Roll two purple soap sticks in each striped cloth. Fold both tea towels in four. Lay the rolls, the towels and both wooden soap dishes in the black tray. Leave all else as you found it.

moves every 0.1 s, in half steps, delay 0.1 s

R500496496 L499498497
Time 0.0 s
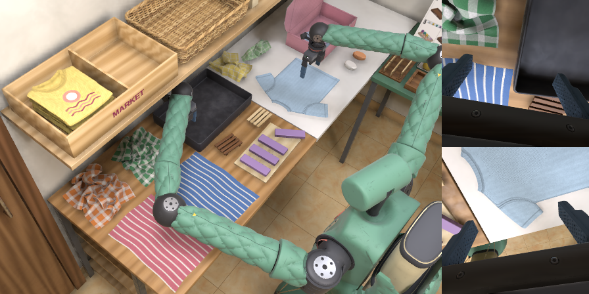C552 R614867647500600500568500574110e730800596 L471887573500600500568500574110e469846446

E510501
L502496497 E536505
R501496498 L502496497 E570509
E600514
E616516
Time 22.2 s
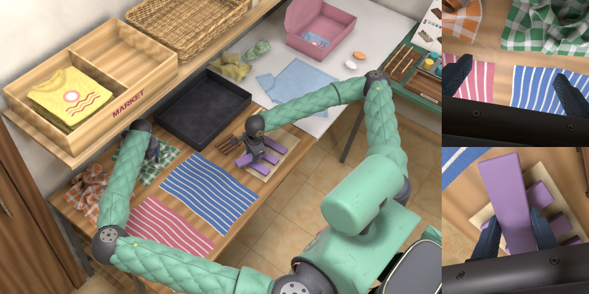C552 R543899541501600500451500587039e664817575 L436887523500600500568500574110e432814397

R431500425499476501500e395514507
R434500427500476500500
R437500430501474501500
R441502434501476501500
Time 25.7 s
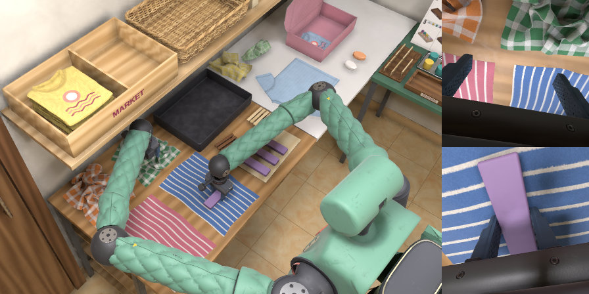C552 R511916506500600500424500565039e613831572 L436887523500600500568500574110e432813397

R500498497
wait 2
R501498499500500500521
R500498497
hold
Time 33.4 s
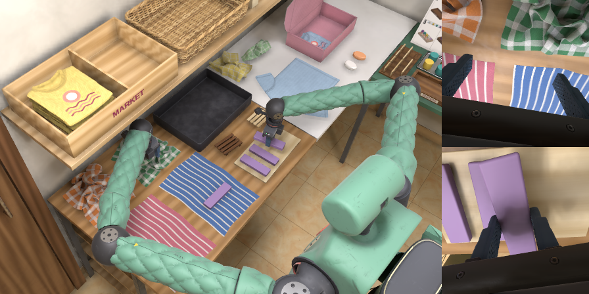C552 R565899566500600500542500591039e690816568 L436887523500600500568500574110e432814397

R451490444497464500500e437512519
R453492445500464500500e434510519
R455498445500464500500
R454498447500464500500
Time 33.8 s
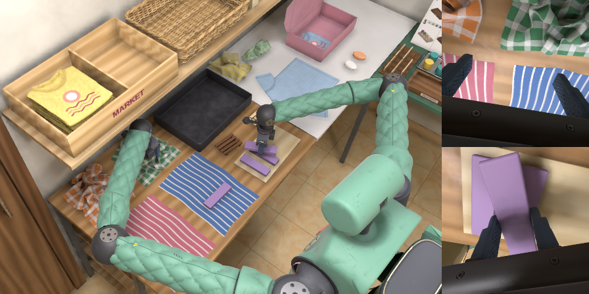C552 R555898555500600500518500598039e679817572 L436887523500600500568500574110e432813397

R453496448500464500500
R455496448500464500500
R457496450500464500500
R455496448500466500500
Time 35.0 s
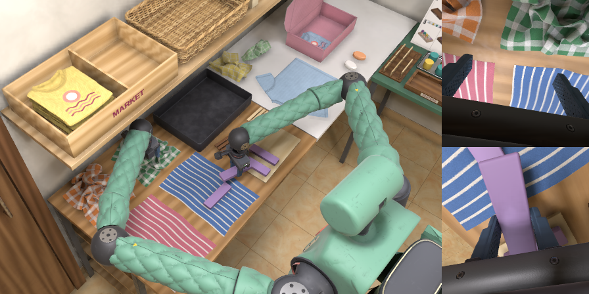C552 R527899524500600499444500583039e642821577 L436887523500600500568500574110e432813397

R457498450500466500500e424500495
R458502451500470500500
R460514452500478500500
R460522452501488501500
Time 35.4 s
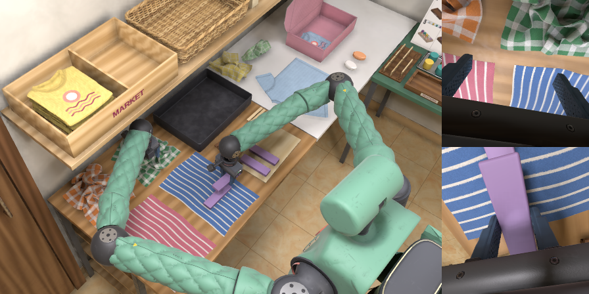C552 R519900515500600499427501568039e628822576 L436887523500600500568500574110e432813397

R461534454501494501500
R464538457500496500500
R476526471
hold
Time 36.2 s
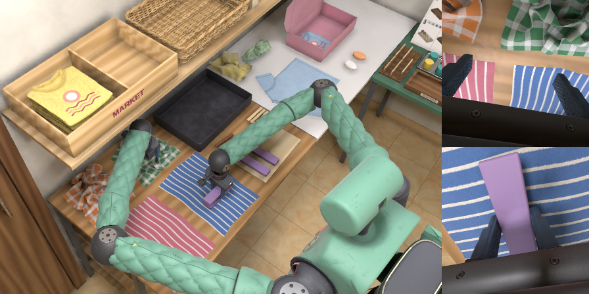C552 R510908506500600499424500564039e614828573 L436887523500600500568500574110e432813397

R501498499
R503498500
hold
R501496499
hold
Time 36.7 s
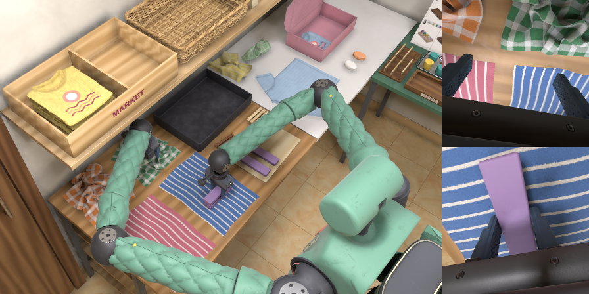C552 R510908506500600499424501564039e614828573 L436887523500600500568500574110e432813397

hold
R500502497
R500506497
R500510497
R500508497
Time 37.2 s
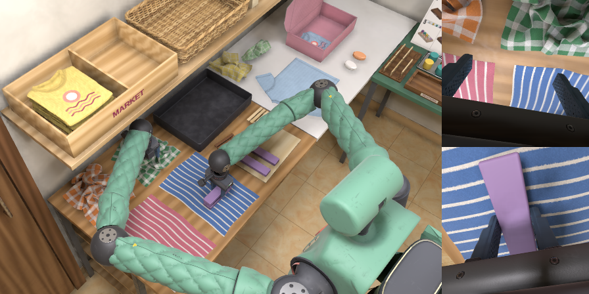C552 R510909506500600499424501564039e614829573 L436887523500600500568500574110e432813397

R501508496
R503506497
R501506499
R501506499
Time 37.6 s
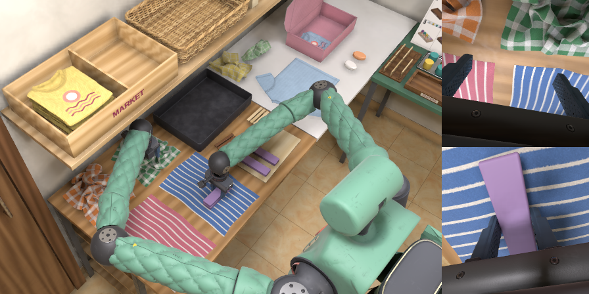C552 R510911505500600499424500564039e614830572 L436887523500600500568500574110e432813397

R501496499
hold
hold
R500498497
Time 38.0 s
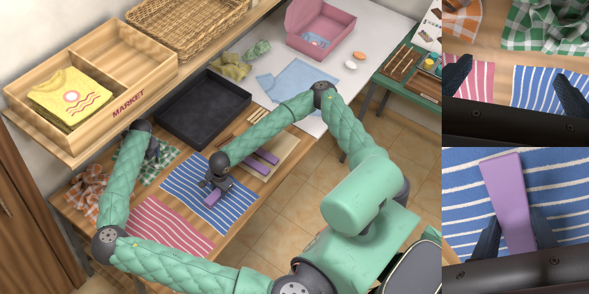C552 R510912506500600500424500564039e614830572 L436887523500600500568500574110e432813397

hold
hold
R501498499500500500521
R500498497
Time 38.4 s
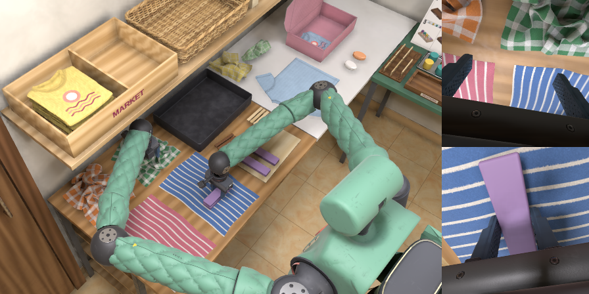C552 R510912506500600500424500564039e614830572 L436887523500600500568500574110e432813397

hold
hold
hold
hold
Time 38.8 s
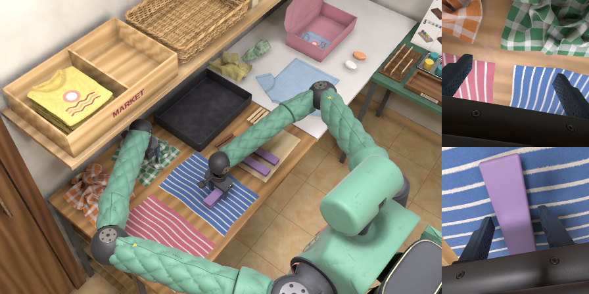C552 R510912506500600500424500564060e614830572 L436887523500600500568500574110e432813397

R504468499
R507440501
R517434514501512501500
R531450528501524501500
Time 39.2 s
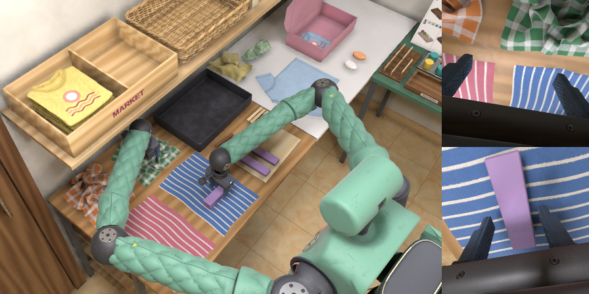C552 R511905506500600500424500565060e615828573 L436887523500600500568500574110e432813397

R547470543500532500500
R556480554500534500500e572486512
R554490553500534500500
R550494549501536499500
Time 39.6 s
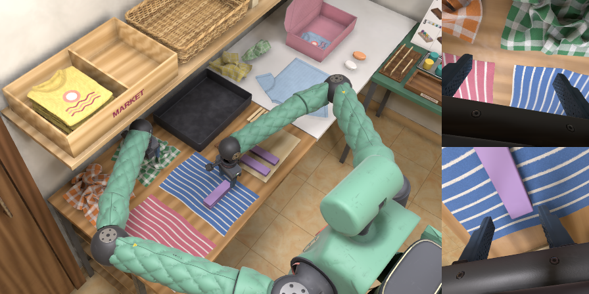C552 R520899516499600500440500580060e627824575 L436887523500600500568500574110e432813397

R544498543501536499500
R543496542500536500500
R543498539500534500500
R543498539500536500500
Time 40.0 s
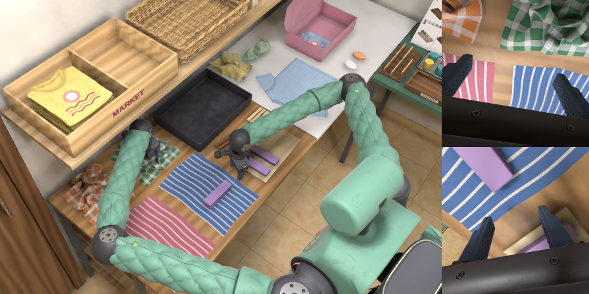C552 R530899525499600500463500593060e642823576 L436887523500600500568500574110e432813397

R541498538501536499500
R539498538500536500500e542498497
R539498538500536500500e542494497
R539498538500536500500
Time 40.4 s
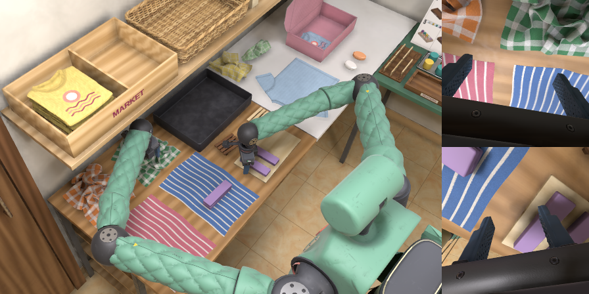C552 R538899534500600500488500599060e654822576 L436887523500600500568500574110e432813397

R537500536501534499500
R537500536500534500500
R536500535500536500500
R537500536500536500500
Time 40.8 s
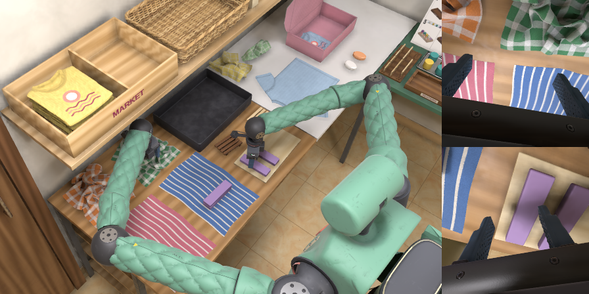C552 R546900542500600500512500599060e664821575 L436887523500600500568500574110e432813397

R537500533501536499500
R537500533501536499500
R536500532500536500500e530496493
R536502535500534500500e530496493
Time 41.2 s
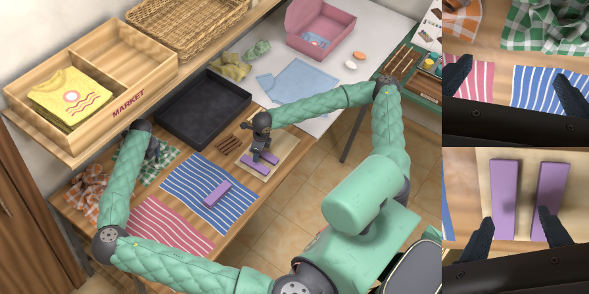C552 R553900549500600500538500593060e674821573 L436887523500600500568500574110e432813397

R537508536500530500500e530496493
R539520535500526500500
R530534526500518500500
R521546518500510500500
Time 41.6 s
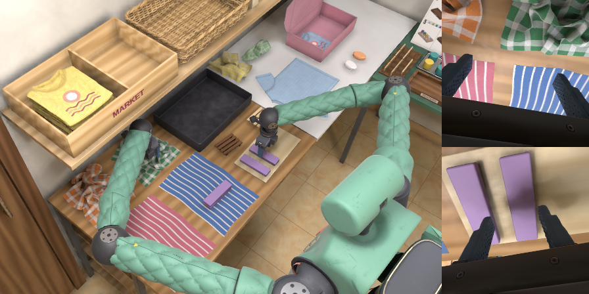C552 R561904557500600500556500583060e682820571 L436887523500600500568500574110e432814397

R509550508
R503542500501502499500
R500524497
hold
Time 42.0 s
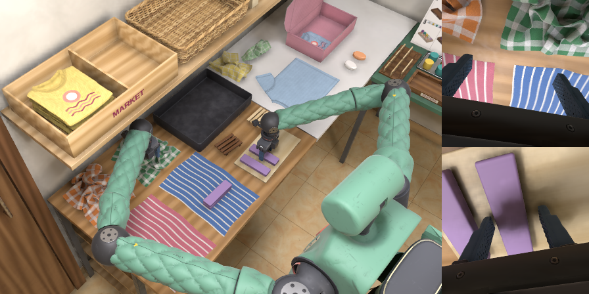C552 R563913559501600500558500581060e684823570 L436887523500600500568500574110e432814397

hold
hold
hold
hold
hold
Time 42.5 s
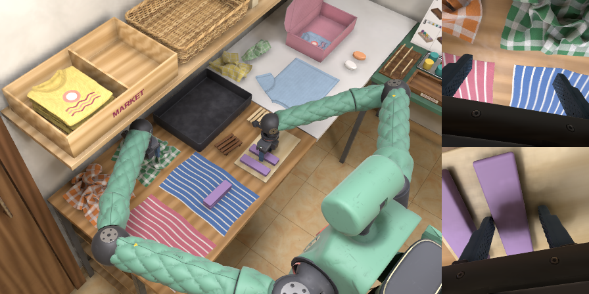C552 R563914559501600500558499581060e683823570 L436887523500600500568500574110e432814397

R499496496
hold
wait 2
R501496499501500501470
hold
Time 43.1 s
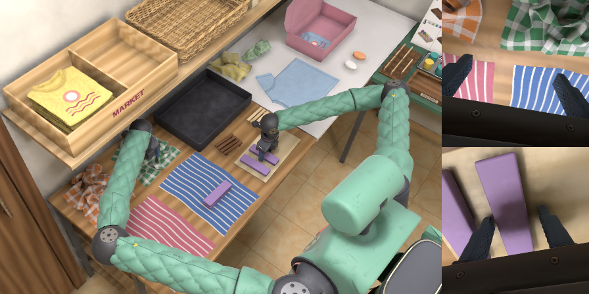C552 R562914558501600500558499581060e683823570 L436887523500600500568500574110e432814397

R500498497500500500500
hold
R500498497
hold
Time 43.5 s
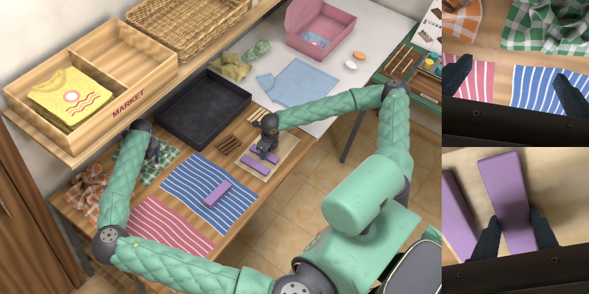C552 R562914558500600501558500581039e683823570 L436887523500600500568500574110e432814397

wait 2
R500466497
R497438494
R489430486500494500500
R480440475500486500500e473486510
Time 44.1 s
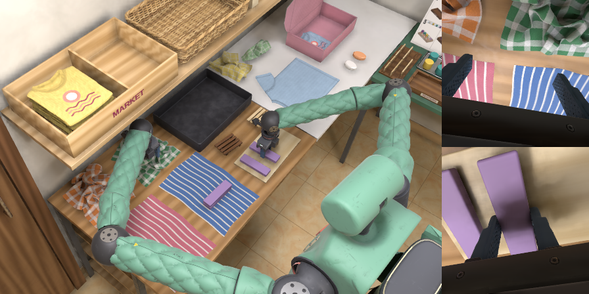C552 R562908558500600500558500581039e684822570 L436887523500600500568500574110e432814397

R458450451500476500500e446490518
R440460430500470500500
R428474416500468500500
R430484417500468500500
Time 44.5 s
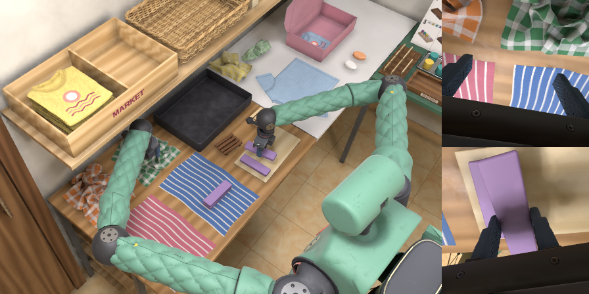C552 R555898550500600500546500589039e676819572 L436887523500600500567500574110e432813397

R434492422500466500500e400512517
R438496423500466500500
R438494423499466501500
R438496423499464501500
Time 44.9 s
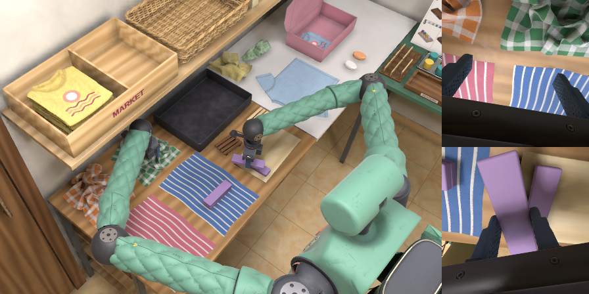C552 R541897534500600500524500597039e658821576 L436887523500600500568500574110e432813397

R437496424500464500500
R435498423500466500500e394510500
R435496420500466500500
R437496422500464500500
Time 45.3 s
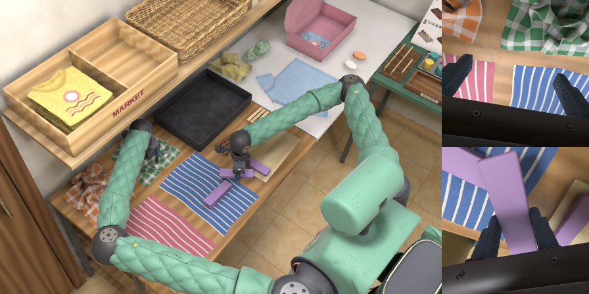C552 R528897518500600500499500600039e638824576 L436887523500600500568500574110e432813397

R437496422500464500500
R437496424500466500500e392510482
R435496423499466501500e395506479
R435496423500468503500
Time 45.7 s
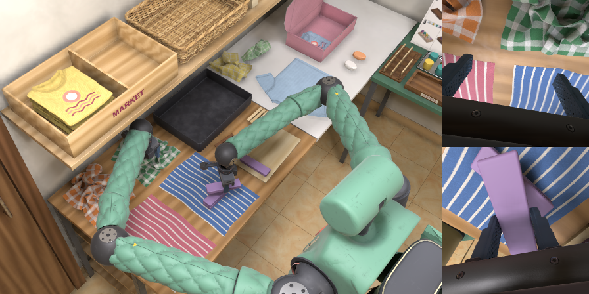C552 R515897503501600500474500597039e617826574 L436887523500600500568500574110e432813397

R437498422501470501500
R434500419500472500500
R431502419500474500500
R431504419500474500500e396510455
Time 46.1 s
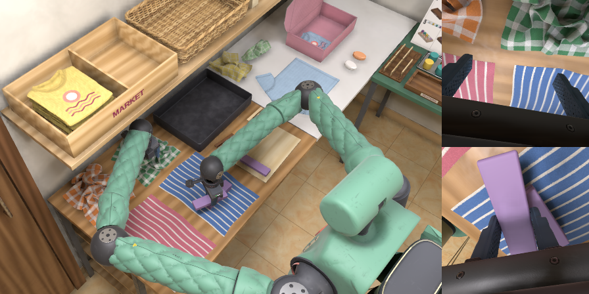C552 R501897487501600500454500589039e596827568 L436887523500600500568500574110e432813397

R432506417500474500500e398508450
R433508420499474501500e402510446
R435510423500476503500
R440510430500476503500
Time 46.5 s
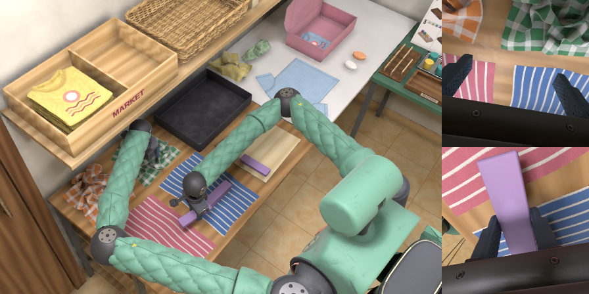C552 R487899471501600500438501578039e576828558 L436887523500600500568500574110e432813397

R447512437499478501500
R453516443500480500500
R458524448501486501500
R461532454500492503500
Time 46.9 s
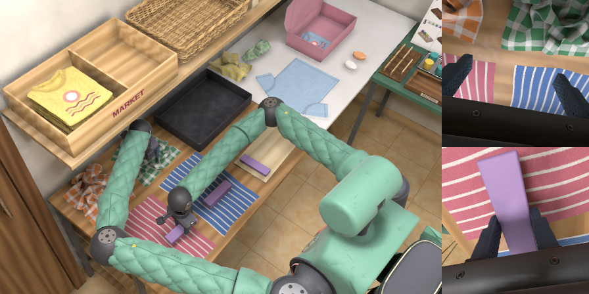C552 R475902458501600500426501568039e561831548 L436887523500600500568500574110e432813397

R466540461499496501500e461526459
R471542466e466526461
R484526479e478522473
R496510490
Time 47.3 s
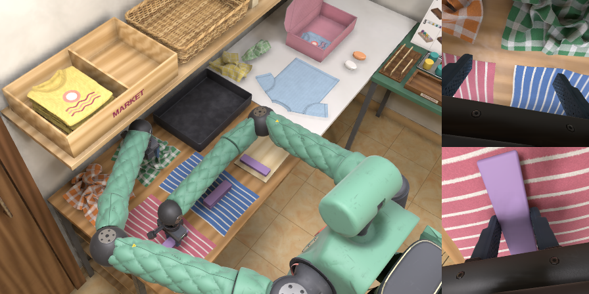C552 R467911449501600500424501565039e552835539 L436887523500600500568500574110e432813397

hold
hold
hold
hold
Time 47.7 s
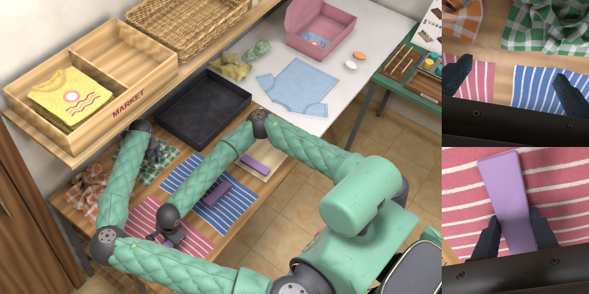C552 R466912448500600500424500565039e552836538 L436887523500600500568500574110e432813397

R504496501
hold
hold
hold
